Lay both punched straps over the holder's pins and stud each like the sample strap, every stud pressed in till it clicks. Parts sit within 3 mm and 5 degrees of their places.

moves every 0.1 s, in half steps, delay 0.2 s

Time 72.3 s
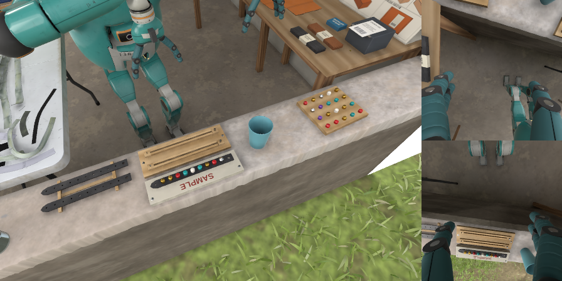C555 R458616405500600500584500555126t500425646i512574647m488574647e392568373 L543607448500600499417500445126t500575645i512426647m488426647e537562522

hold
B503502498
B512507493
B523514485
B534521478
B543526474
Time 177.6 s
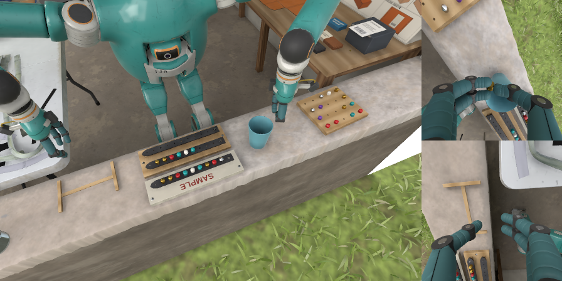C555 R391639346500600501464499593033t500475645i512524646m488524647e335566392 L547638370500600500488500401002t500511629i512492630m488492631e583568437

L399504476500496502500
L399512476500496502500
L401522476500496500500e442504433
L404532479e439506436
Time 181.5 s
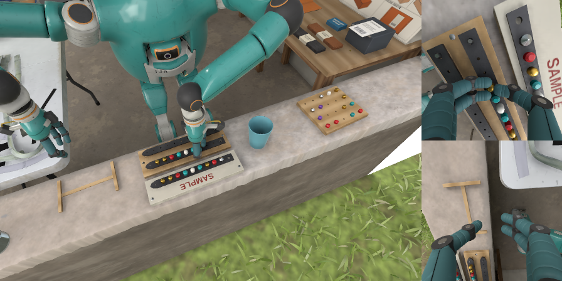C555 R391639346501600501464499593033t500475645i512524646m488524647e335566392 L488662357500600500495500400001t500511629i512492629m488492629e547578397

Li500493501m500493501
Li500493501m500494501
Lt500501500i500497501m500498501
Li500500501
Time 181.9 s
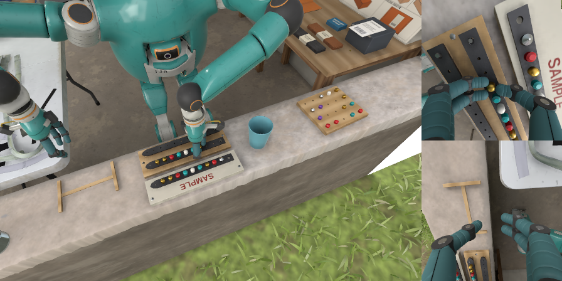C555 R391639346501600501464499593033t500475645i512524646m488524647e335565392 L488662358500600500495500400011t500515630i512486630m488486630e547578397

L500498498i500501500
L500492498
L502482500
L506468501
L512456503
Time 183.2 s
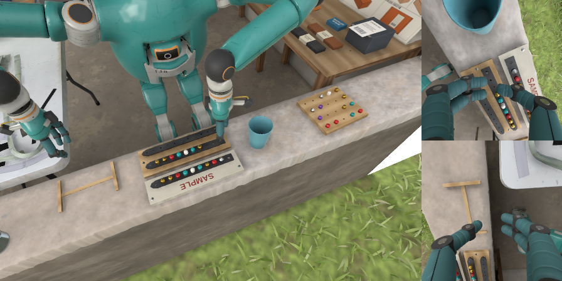C555 R391639346501600501464499593033t500475645i512524646m488524647e335565392 L509641362500600499490499400013t500516629i512485631m488485631e564567411

L601486518500508498500
L601492516502508499500
L603502517500508500500
L601512516500508500500
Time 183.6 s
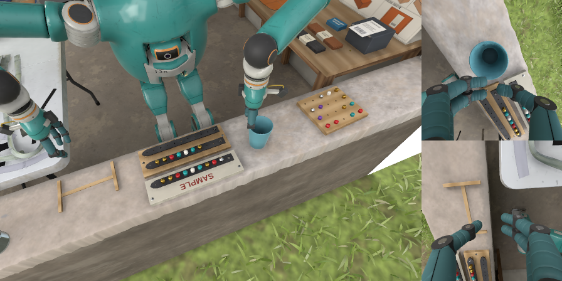C555 R391639346501600501464499593033t500475645i512524646m488524647e335566392 L531637366500600500485500401013t500516629i512485631m488485631e576566426

L601518516500510498500e526508547
L599522516500510498500
L597522517500508500500
L598524519500506500500
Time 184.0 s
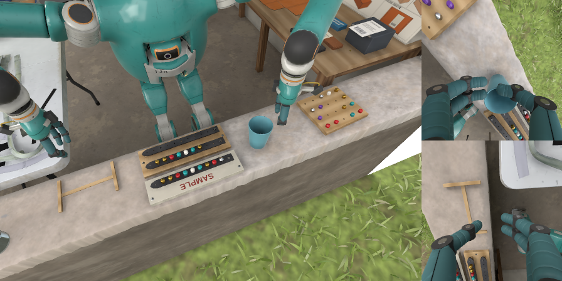C555 R391639346501600501464499593033t500475645i512524646m488524647e335565392 L554639369500600500479500402013t500516629i512485631m488485631e583568438

L596524519
L590528520500502498500
L580530517500502498500
L571530513500502500500e505508514
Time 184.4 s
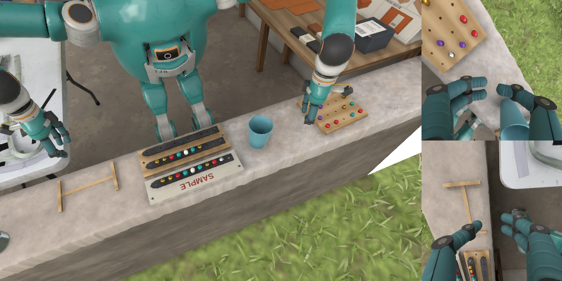C555 R391639346501600501464499593033t500475645i512524646m488524647e335565392 L576644373499600500474500403013t500516629i512485631m488485631e588572446

L559528510500502500500
L548526507
L534526506
L522524503
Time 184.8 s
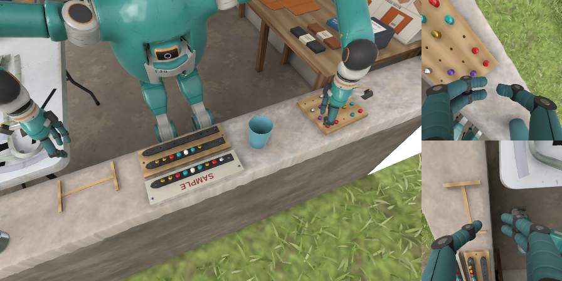C555 R391639346501600501464499593033t500475645i512524646m488524647e335565392 L592650376499600500472500404013t500516629i512485631m488485631e589574449

L510520502
L504514501
L500506500
L498502500500502500500
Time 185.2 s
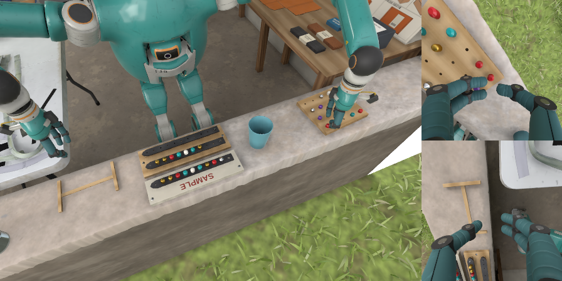C555 R391639346501600501464499593033t500475645i512524646m488524647e335565392 L598656377500600500472500404013t500516629i512485631m488485631e589577449

hold
L500500500
hold
hold
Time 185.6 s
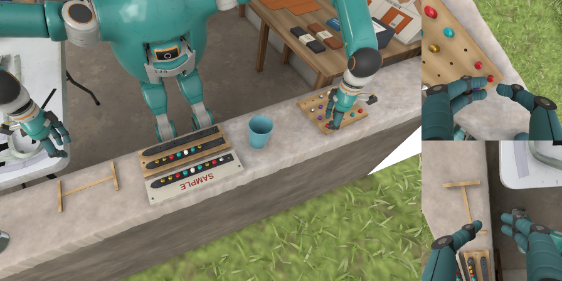C555 R391639346501600501464499593033t500475645i512524646m488524647e335565392 L598657377500600500472500404013t500516629i512485631m488485631e589577449

L500508500
L500516500
L500522500
L500524500
L500520500
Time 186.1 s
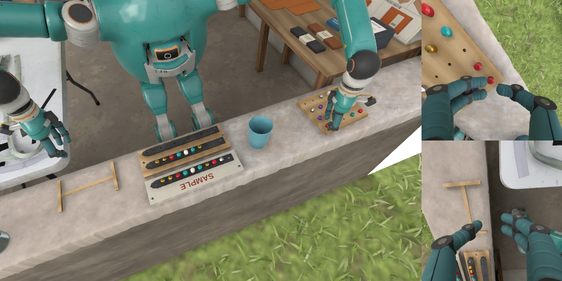C555 R391639346501600501464499593033t500475645i512524646m488524647e335565392 L598659377500600500472500404013t500516629i512485631m488485631e590578448

L500514500t500496500i500504500m500505499
L500508500t500495500i500505500m500506499
L500504500i500505500
L500502500t500496500i500505500m500505500
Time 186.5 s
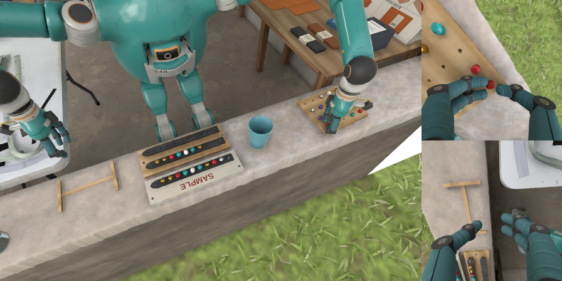C555 R391639346501600501464499593033t500475645i512524646m488524647e335565392 L597663377500600500472500404009t500514629i512487631m488488631e590579448

Lt500497500i500505500m500505500
Lt500501500i500505500m500505500
Lt500500499i500501499m500501499
Lt500499498i500501498
Lt500496499i500502499m500501499
L500492500t500497499i500502499
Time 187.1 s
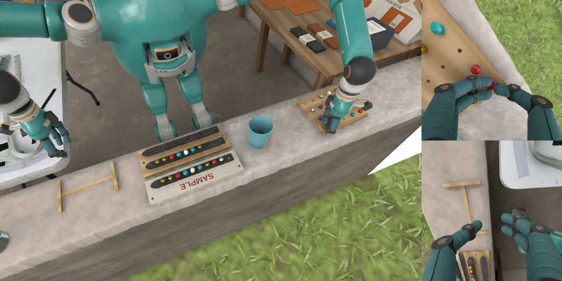C555 R391639346501600501464499593033t500475645i512524646m488524647e335565392 L597663377500600500472500404002t500512630i512492631m488493631e590580448

L500484500
L497470497
L487458495500498500500
L467450492
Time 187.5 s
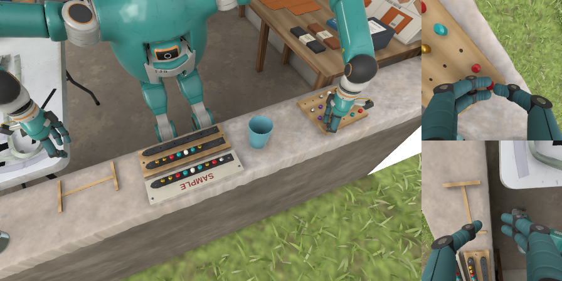C555 R391639346501600501464499593033t500475645i512524646m488524647e335565392 L597661377500600500472500404001t500511630i512492631m488492631e590579448

L447448487500496500500e495476497
L430450483500494500500e492472492
L417456484500494500500
L409464484502492500500
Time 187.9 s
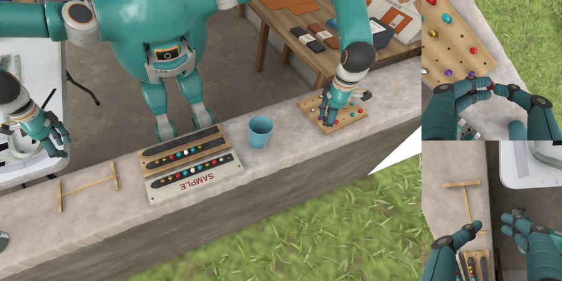C555 R391639346500600501464499593033t500475645i512524646m488524647e335566392 L589650375500600500474500403001t500511630i512492631m488492631e589575449

L405470483502492500500
L403472483500492500500
L403476485500492500500e482482465
L405480485500492502500e477478459
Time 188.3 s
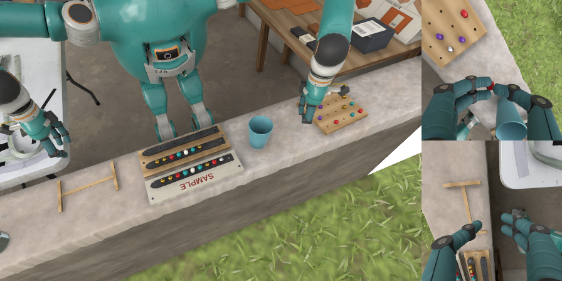C555 R391639346500600501464499593033t500475645i512524646m488524647e335565392 L568642372500600500480500402001t500511630i512492631m488492631e587571444

L403482485500492502500e475482457
L403484485500494500500
L401490484500494500500
L401496484500494502500
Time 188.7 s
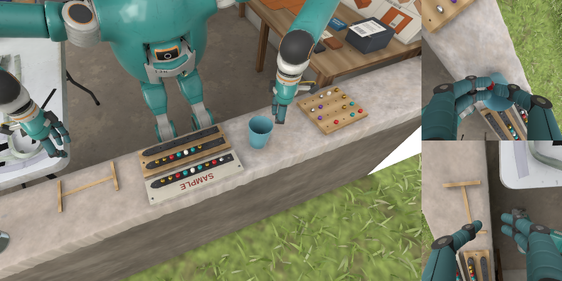C555 R391639346500600501464499593033t500475645i512524646m488524647e335566392 L546637369500600500486500401001t500511630i512492631m488492631e582567435

L401504482500496502500
L403516483500496500500
L410528482500496500500e449504438
L414538483500496502500e448508442
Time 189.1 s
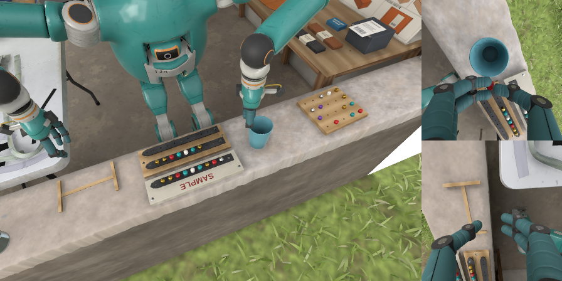C555 R391639346500600501464499593033t500475645i512524646m488524647e335566392 L524637365500600500489500401001t500511630i512492631m488492631e574565423

L423542486500496502500
L432544490
L443542490500498500500
L453540491
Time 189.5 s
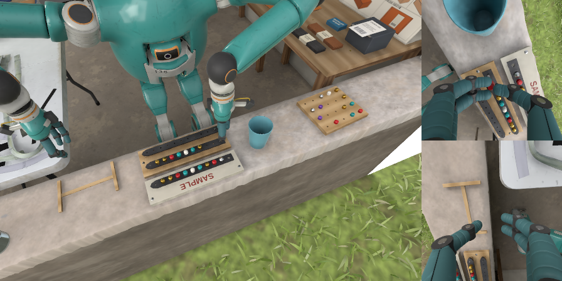C555 R391639346500600501464499593033t500475645i512524646m488524647e335566392 L506646362500600500492500400001t500511630i512492631m488492631e563568410

L461536493500498500500
L470530495
L481524495
L490516498498498501500
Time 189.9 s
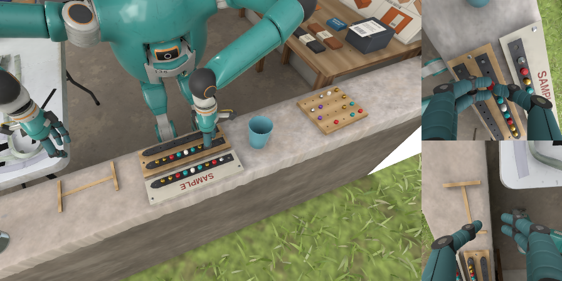C555 R391639346500600501464499593033t500475645i512524646m488524647e335566392 L496654360500600501494501400001t500511630i512492631m488492631e554573402

L496512499
hold
hold
hold
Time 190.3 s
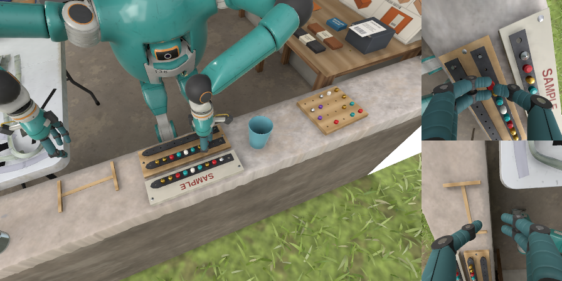C555 R391639346501600501464499593033t500475645i512524646m488524647e335566392 L494658360500600500495500400001t500511630i512492631m488492631e552575401

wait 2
L500502500
L500506500
L500510500
L500510500
L500512500
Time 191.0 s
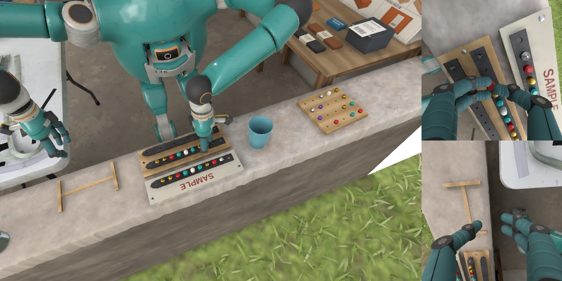C555 R391639346501600501464499593033t500475645i512524646m488524647e335566392 L494659360500600500495500400001t500511630i512492631m488492631e552576400

L500514500
L500510500
hold
hold
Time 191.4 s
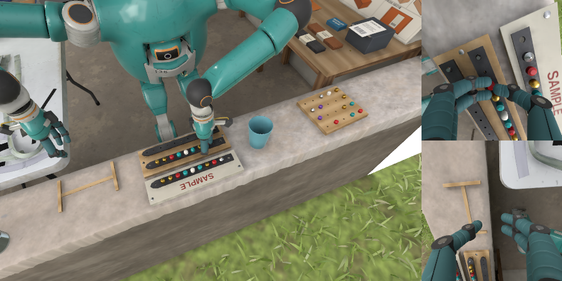C555 R391639346501600501464499593033t500475645i512524646m488524647e335566392 L494661360500600500495500400001t500511629i512492631m488493630e552577400

L500512500
L500520500
L500522502
L501522502
hold
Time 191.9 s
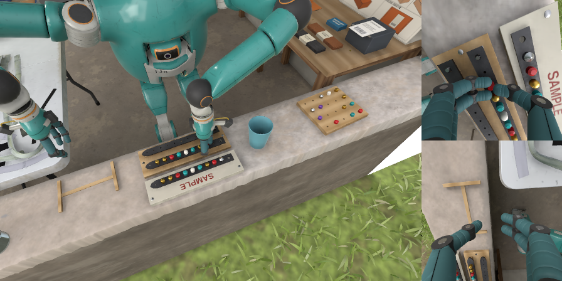C555 R391638346501600501464499593033t500475645i512524646m488524647e335566392 L494661360499600499495499400001t500511629i512492630m488493629e552578400

hold
L501510502
L501502502
L500500502t500499500i500500501m500499501
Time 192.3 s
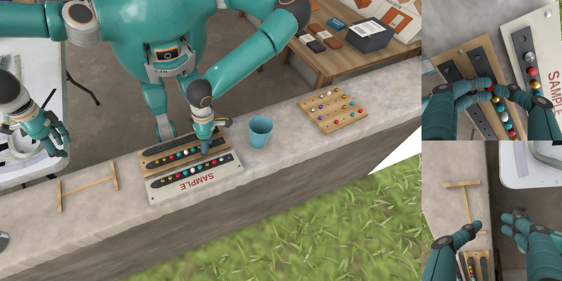C555 R391639346501600501464499593033t500475645i512524646m488524647e335566392 L494662360499600499495499400001t500511628i512492630m488493629e552578400

Lt500502500i500496500m500495501
Lt500505501i500494500m500493501
Lt500505501i500493500m500492501
hold
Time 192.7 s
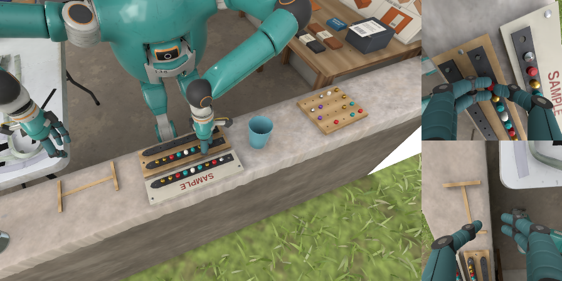C555 R391639346501600501464499593033t500475645i512524646m488524647e335566392 L494661360500600500495500400003t500512629i512491630m488492630e552578400

Li500498500
hold
hold
L500492498
L502482499
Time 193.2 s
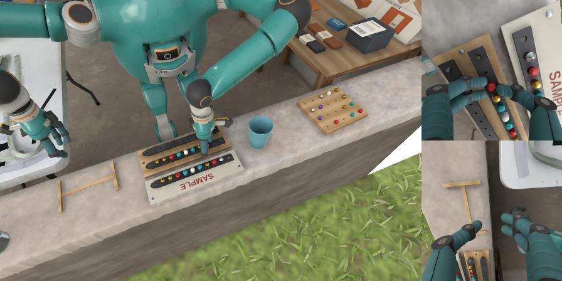C555 R391639346501600501464499593033t500475645i512524646m488524647e335566392 L494662360500600500495500400013t500516630i512485630m488485631e552578400

L506468501
L511456507e507466512
L529448515500502498500e525464525
L547444526e544466539
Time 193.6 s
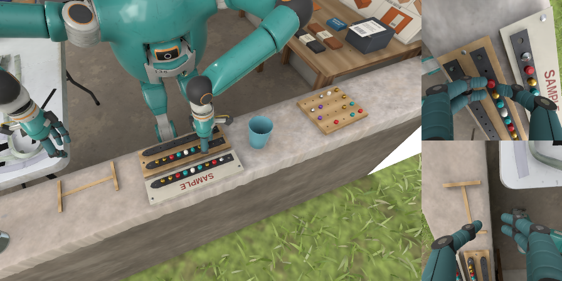C555 R391639346501600501464499593033t500475645i512524646m488524647e335566392 L494658360499600500495500400013t500516630i512485630m488485631e553576401

L566448534502502500500e555466552
L579452540
L586462543502504500500
L588468544500506500500
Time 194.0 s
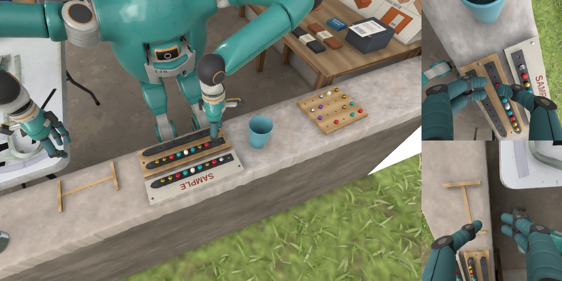C555 R391639346501600501464499593033t500475645i512524646m488524647e335565392 L504646365500600500493500400013t500516630i512485630m488485631e562567409

L591478542500508500500
L595486541502510500500
L597496540502512500500
L596502537500512500500e538502581
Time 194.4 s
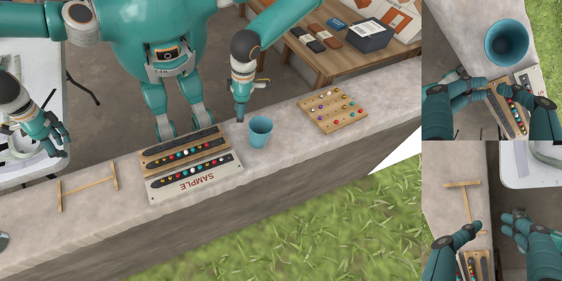C555 R391639346501600501464499593033t500475645i512524646m488524647e335565392 L524639375500600499489499401013t500516630i512485630m488485631e576565427

L598508536500512498500
L597510534502510499500
L599518534502508500500
L597522532500506500500
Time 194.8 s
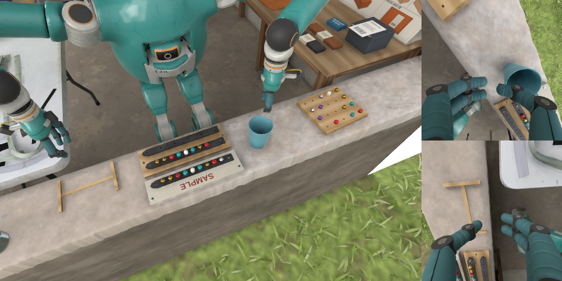C555 R391639346501600501464499593033t500475645i512524646m488524647e335566392 L546638383500600499480499402013t500516630i512485630m488485631e586566445

L594526529500506498500
L589530525500506498500
L581532522
L571532519500502500500
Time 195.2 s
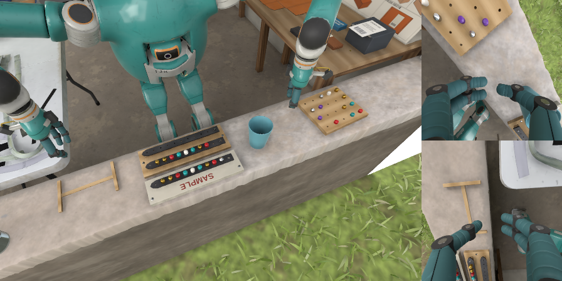C555 R391639346501600501464499593033t500475645i512524646m488524647e335566392 L567643390500600500475500403013t500516630i512485630m488485631e590570460

L560530516
L548528514e501502513
L533528508500502498500e501502504
L521526505e500500500
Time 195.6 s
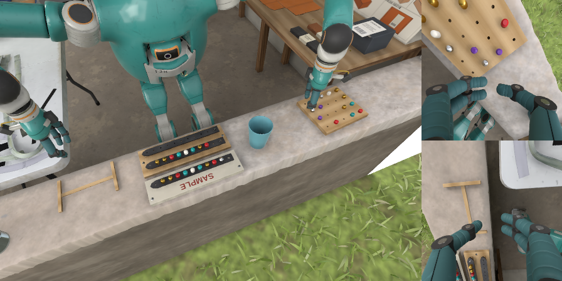C555 R391639346501600501464499593033t500475645i512524646m488524647e335566392 L583650394499600500473500404013t500516630i512485630m488485631e591572466

L512520503e500502498
L504512499498500500500
hold
hold
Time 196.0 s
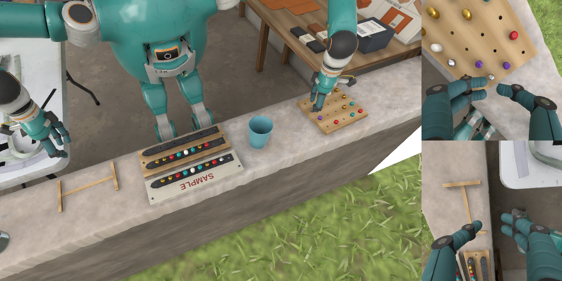C555 R391639346501600501464499593033t500475645i512524646m488524647e335566392 L589656395500600501472501404013t500516630i512485630m488485631e591573466

L498500500
hold
hold
L500508502
L500516502
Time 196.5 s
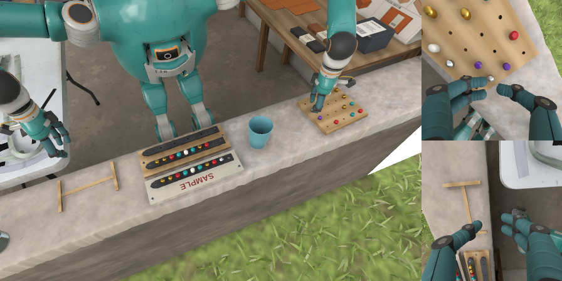C555 R391639346501600501464499593033t500475645i512524646m488524647e335566392 L589656395500600500472500404013t500516630i512485630m488485631e591573466

L500524500
L500526500
L500520500
L501514502t500495500i500504500m500504500
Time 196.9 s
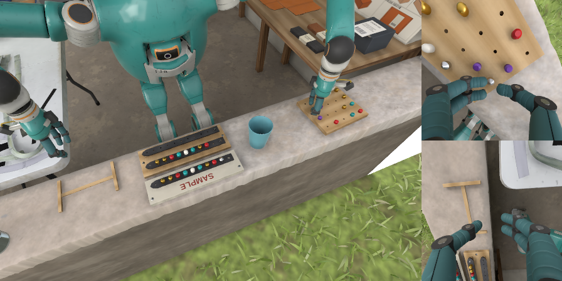C555 R391639346501600501464499593033t500475645i512524646m488524647e335566392 L589660395500600500472500404013t500516630i512485630m488485631e591574465

L502508500t500494500i500505500m500505500
L500504500i500505500m500505500
L500502500t500496500i500505500m500505500
Lt500499500i500502500m500505500
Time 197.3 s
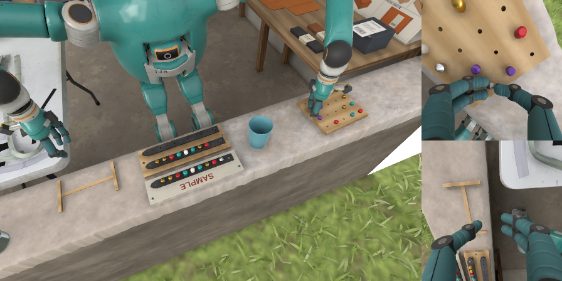C555 R391639346501600501464499593033t500475645i512524646m488524647e335566392 L589663395500600500472500404005t500511630i512489631m488488631e592575464

Lt500502500i500499500m500505500
Lt500500499i500501499m500501499
Lt500498498i500502499m500501498
hold
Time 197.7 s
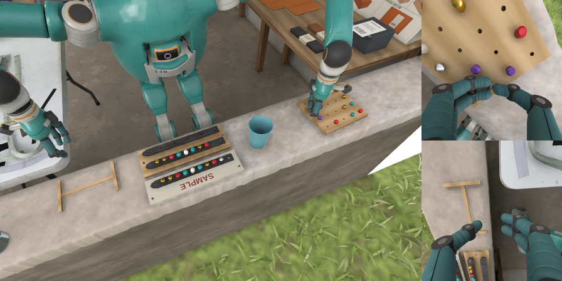C555 R391639346501600501464499593033t500475645i512524646m488524647e335566392 L589663395500600500472500404002t500511630i512490631m488492631e592575464

L500494500
L498484500
L495468497
L487458495
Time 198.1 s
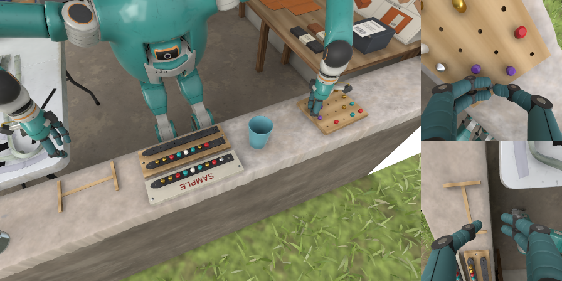C555 R391639346501600501464499593033t500475645i512524646m488524647e335566392 L589662395500600500472500404002t500511629i512491631m488492630e592575464

L466450488500498500500
L447448479
L432450473502498500500
L421454471502496500500e492482463
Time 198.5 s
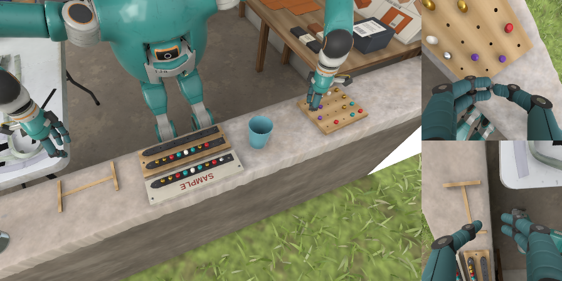C555 R391639346501600501464499593033t500475645i512524646m488524647e335566392 L584653394500600500473500404001t500510629i512491631m488492630e591573466

L413460469500494500500e490480456
L409464470500492500500e488486448
L407472469500490502500e485486443
L407478469500490502500
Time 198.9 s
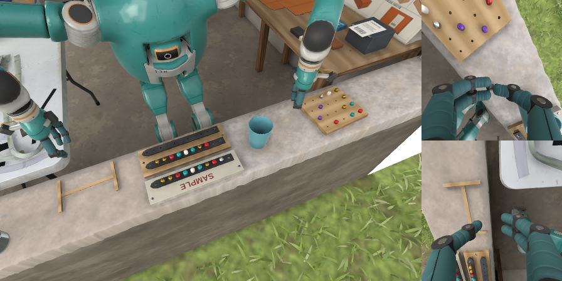C555 R391639346500600501464499593033t500475645i512524646m488524647e335566392 L566643387501600500476500403001t500510629i512491631m488492630e590569458

L405484469500490500500
L404490471500488500500
L402492470500488500500e464486426
L404496471500490500500e459486424
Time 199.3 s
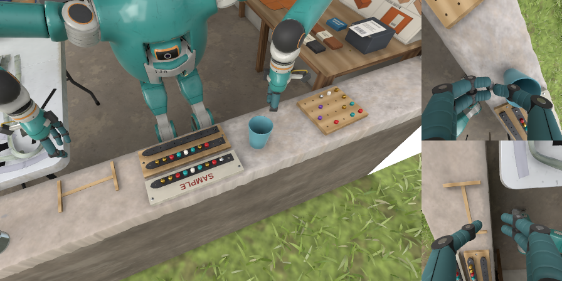C555 R391639346500600501464499593033t500475645i512524646m488524647e335566392 L544638381500600500484500401001t500510629i512491631m488492630e586566445

L407506469500492502500e453494423
L409518468500494502500
L416532465500496500500
L424540463500496500500
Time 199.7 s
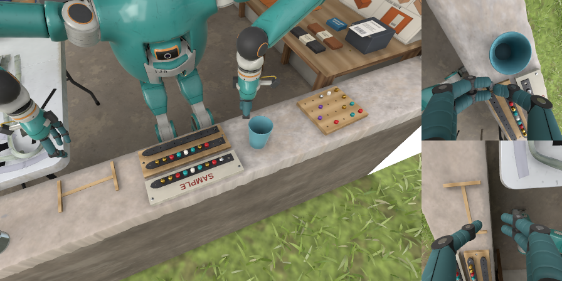C555 R391639346500600501464499593033t500475645i512524646m488524647e335565392 L523639374500600500491500400001t500510629i512491631m488492630e577564428

L438544467
L447544471498498501500
L459540476
L466536478e468516470
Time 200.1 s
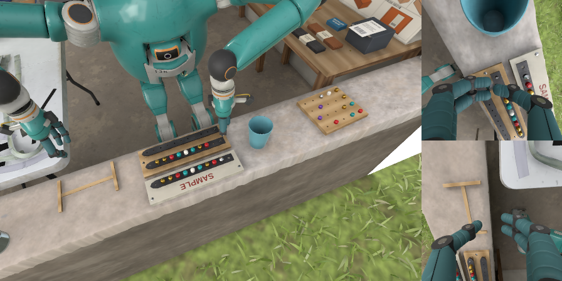C555 R391639346500600501464499593033t500475645i512524646m488524647e335566392 L507648367500600501494501400001t500510629i512491631m488492630e565568412

L475530484
L482524488
L491518494
L497512497
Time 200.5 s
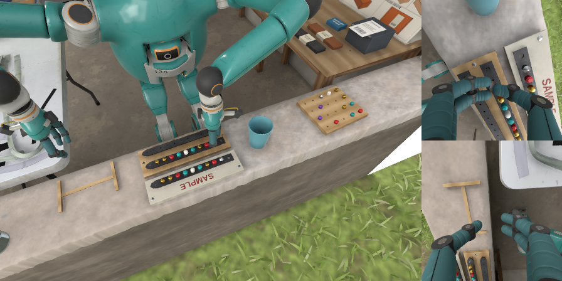C555 R391639346500600501464499593033t500475645i512524646m488524647e335566392 L500655363500600500494500400001t500510629i512491631m488492630e558573405

L500506500
hold
hold
hold
